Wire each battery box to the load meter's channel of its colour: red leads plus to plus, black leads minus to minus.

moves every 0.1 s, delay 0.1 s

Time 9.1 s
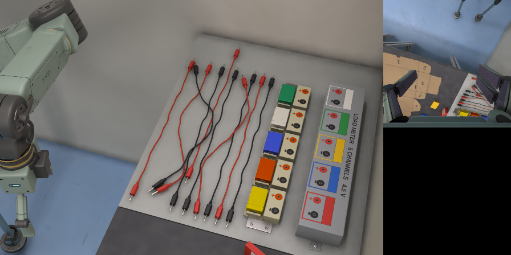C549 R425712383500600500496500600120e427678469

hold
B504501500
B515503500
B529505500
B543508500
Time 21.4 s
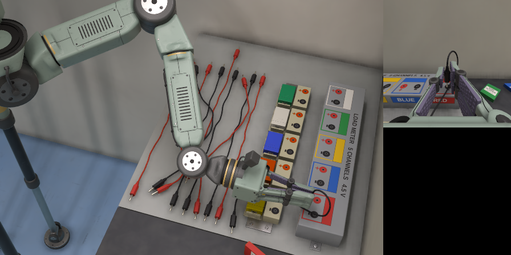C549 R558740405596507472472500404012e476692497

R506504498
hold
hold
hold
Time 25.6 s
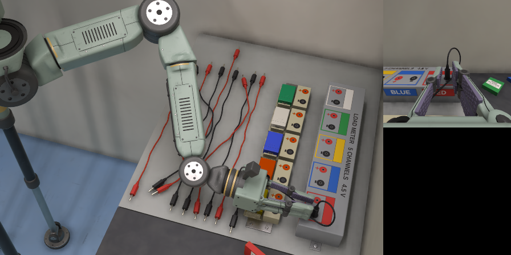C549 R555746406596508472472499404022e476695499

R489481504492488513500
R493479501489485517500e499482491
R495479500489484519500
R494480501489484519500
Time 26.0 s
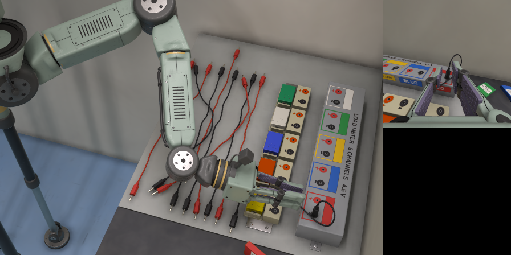C549 R550738407596525487492482402022e475688497

R490482501489484519500
R485489501489484519500
R480497501490485520500
R477505502490485520500
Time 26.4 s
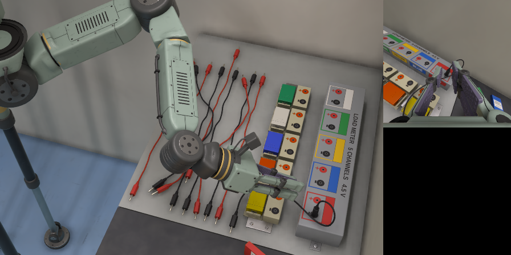C549 R545731407586550503521468408022e476686493

R475510501490485520500
R475514501490485521500e504507494
R476515501490485521500
R479516502490485520500
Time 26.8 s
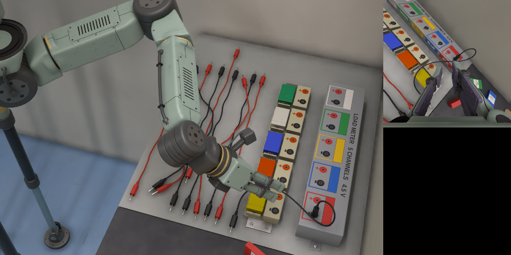C549 R534736408566575510550466421022e478689491

R481516502490485520500
R484516502490485520500
R487516501490485520500
R489516501491484520500
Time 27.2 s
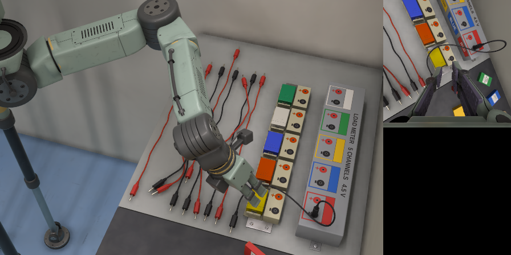C549 R526742409539592508575473440022e479697490

R491516502491484520500e502516500
R493516502491485520500e501518502
R494515502490484520500e501520502
R494514501493487515500e500519503
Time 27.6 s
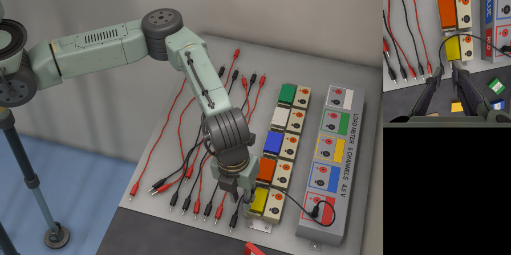C549 R523749409509600500592491462022e480705490

R494513502496493508500
R495509501
R498504500
hold
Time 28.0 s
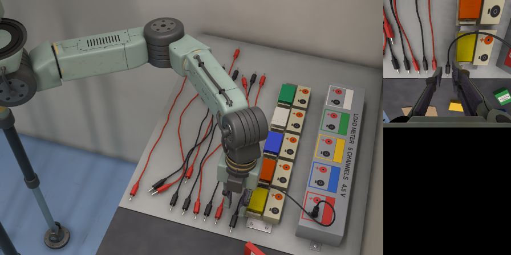C549 R521754410499600495596500471022e480709491

hold
R499505492502501500500
R498511485503501499500
R498514486504502499500
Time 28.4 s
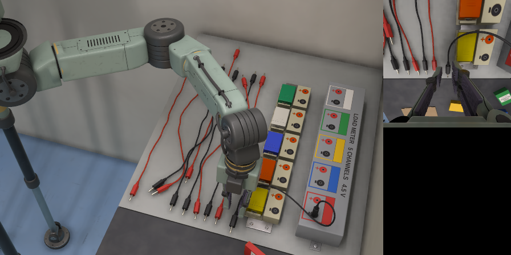C549 R520755407499600497595500470022e481710488

R500513492503501499500
R500513497
R499515499
R500513500
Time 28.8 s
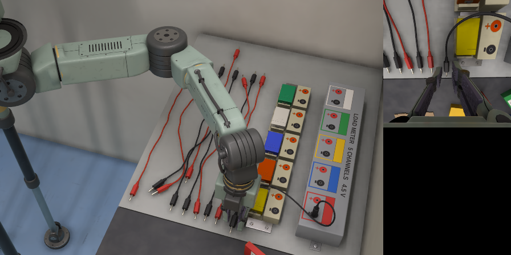C549 R520761404500600500595500469022e482712485

R500509500
hold
hold
hold
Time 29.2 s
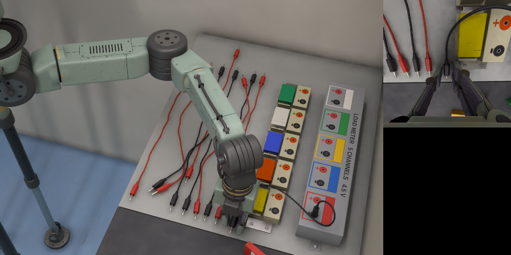C549 R520764404500600500595500469022e482713485

hold
R500501500500500500490
R500501500500500500490
R501501500500500500488
hold
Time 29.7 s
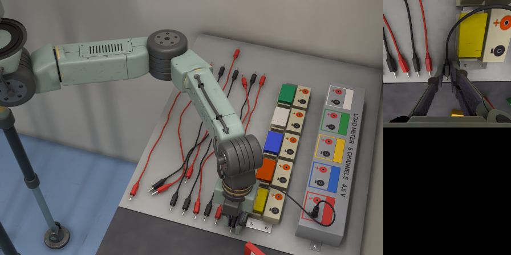C549 R520764404500600500595500469013e482714485

hold
hold
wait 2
R498499498
R496499495e501495497
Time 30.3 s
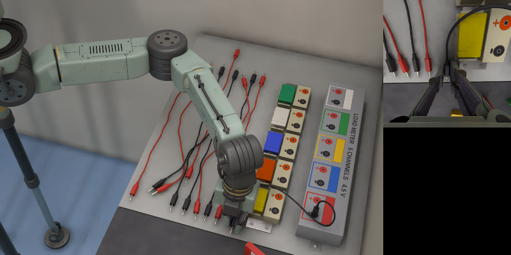C549 R520764404500600500595500469012e482714485

R495499492
R495500491
R496501494
hold
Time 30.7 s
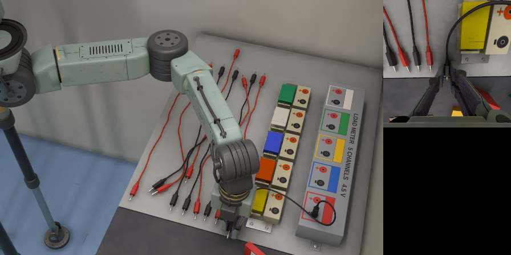C549 R518764401500600500595500469012e482712483

hold
hold
R500500500500500500510
R500500500500500500509
hold
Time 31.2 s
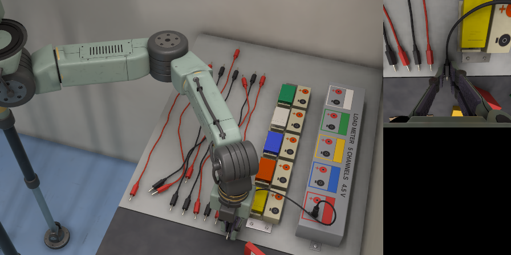C549 R518764401500600500595500469016e482713483

hold
R501496502
R502489505
R503486508504500499500
